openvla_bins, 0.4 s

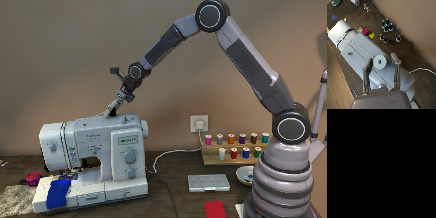R -187 4 951, -56 65 52, 39 -34 85, 46. Camera 652, -4 -93 -36

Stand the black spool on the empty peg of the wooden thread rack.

126 130 130 128 129 129 109
